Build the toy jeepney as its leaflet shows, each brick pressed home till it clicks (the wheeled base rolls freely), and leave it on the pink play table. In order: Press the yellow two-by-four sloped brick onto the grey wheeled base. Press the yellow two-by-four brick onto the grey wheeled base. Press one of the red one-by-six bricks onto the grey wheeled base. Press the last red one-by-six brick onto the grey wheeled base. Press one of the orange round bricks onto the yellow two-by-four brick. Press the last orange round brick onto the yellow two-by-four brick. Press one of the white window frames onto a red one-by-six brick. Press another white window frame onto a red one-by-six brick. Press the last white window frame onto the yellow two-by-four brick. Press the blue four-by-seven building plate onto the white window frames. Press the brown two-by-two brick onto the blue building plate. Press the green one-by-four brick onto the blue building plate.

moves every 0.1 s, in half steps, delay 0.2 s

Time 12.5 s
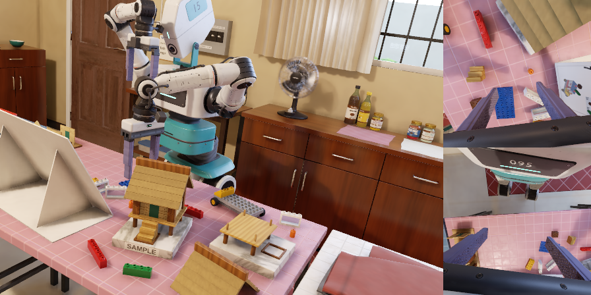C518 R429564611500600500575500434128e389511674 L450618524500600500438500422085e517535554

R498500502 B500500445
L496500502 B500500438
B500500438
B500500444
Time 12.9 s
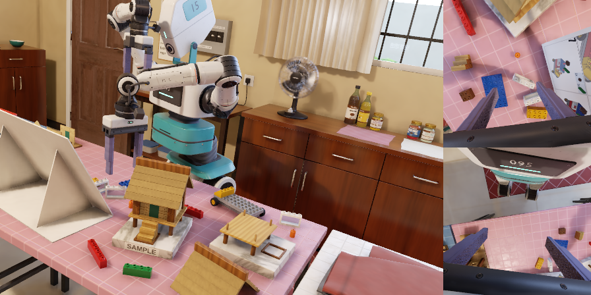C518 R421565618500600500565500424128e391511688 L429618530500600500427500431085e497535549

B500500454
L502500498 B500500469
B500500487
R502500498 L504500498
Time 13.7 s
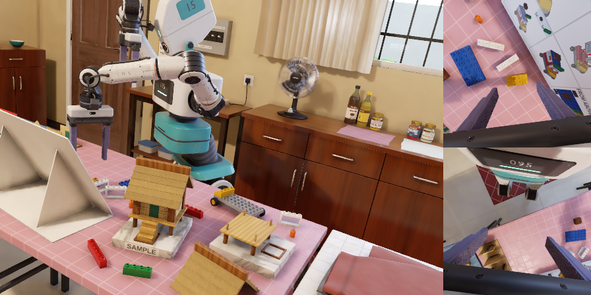C518 R414564629500600500551500414128e394511700 L406618540500600500417500445085e480535548

L500530500
L500546500
L500554500
L502544500
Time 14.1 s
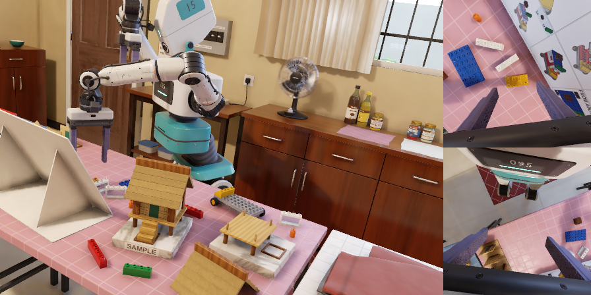C518 R414564629500600500551500414128e394511700 L406623540500600500417500445085e479537547

L502528500
L500512500500500500500
hold
hold
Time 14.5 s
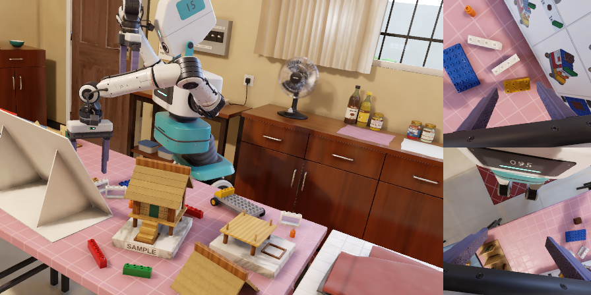C518 R414564629500600500551500414128e394511700 L406631540500600500417500445085e477539546

L500514502
L500528502
L500532500
L500528500
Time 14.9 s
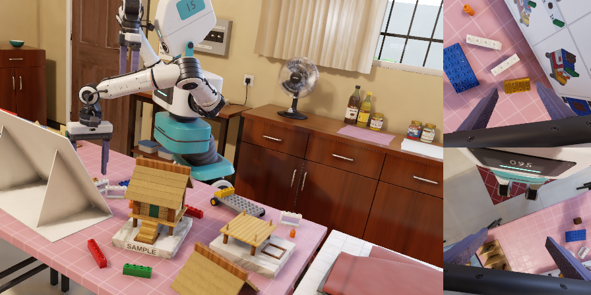C518 R414564629500600500551500414128e394511700 L407633540500600500417500445085e477541545

L500522500
L500514500
L500508498500498500500
hold
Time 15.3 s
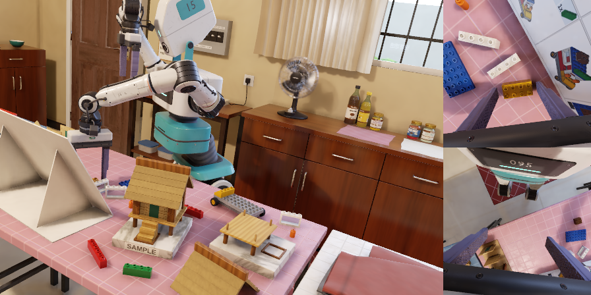C518 R414564629500600500551500414128e394511700 L406639540500600500417500445085e475542545

L500500500
hold
L500500500500500500460
L500500500500500500460
L500500500500500500460
hold
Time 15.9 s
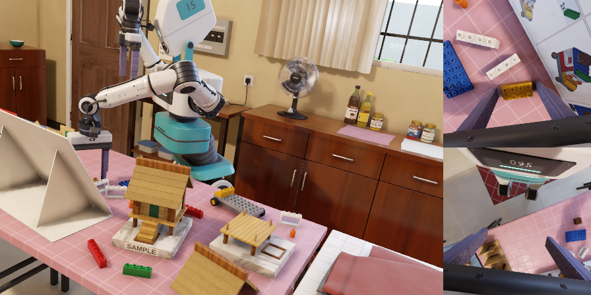C518 R414564629500600500551500414128e394511700 L406639540500600500417500444085e475543545

L500500500500500500460
L500500500500500500490
L500494500500500500490
L500468500500500500490
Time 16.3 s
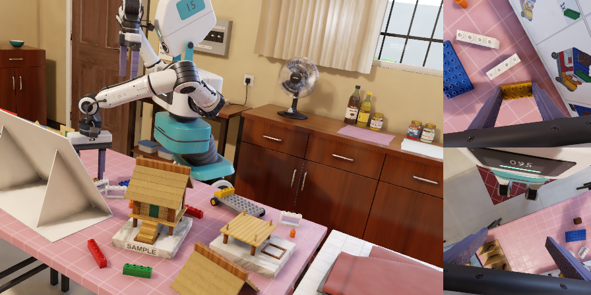C518 R414564629500600500551500414128e394511700 L406639540500600500417500444063e475543545

L502438500
L512408498500498500500
L524390499500496500500
L540388499500494498500
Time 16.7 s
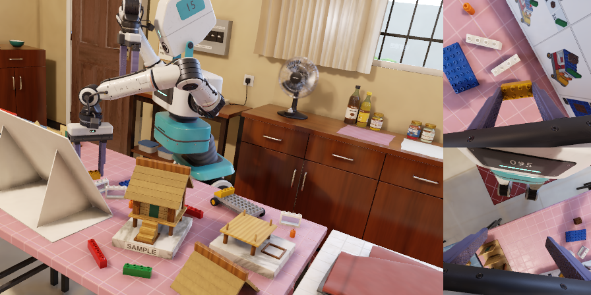C518 R413565629500600500551500414128e394511700 L407627540500600500417500444063e480538546

L554394498500494498500
L570402496500492498500
L584412494500490498500
L594426493502490498500
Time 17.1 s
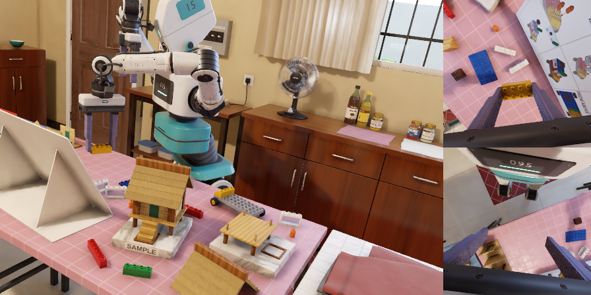C518 R414565629500600500551500414128e394511700 L421600539499600499421499439063e494531548

L602438493502492496500
L610448491500492496500
L616458491500490498500
L620470494500490498500
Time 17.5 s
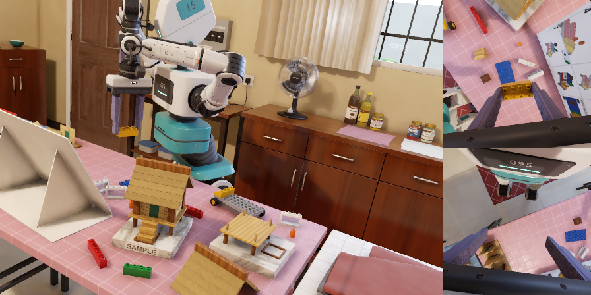C518 R413565629500600500551500414128e394511700 L441588538499600500425499434063e515534548

L616480491500492496500
L594490493500494494500e554556502
L572500494e550522517
L564502496500498496500e549500529
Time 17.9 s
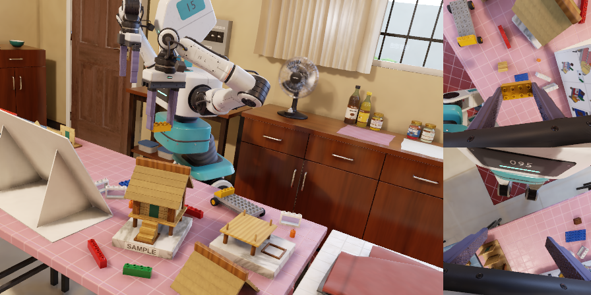C518 R414565629500600500551500414128e394511700 L465583537499600500429499430063e532549548

L564500496500496498500e553496536
L568506496e555498542
L572512496e560492554
L576514496e562480570
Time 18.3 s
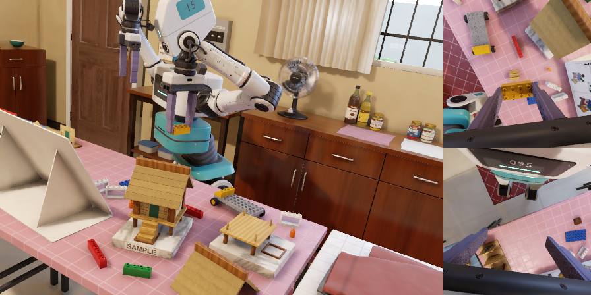C518 R414565629500600500551500414128e394510700 L480584536500600500430500428063e544550555

L588524495500500498500e565466594
L604538493e565466610
L608552493e559496598
L602564495e550526575
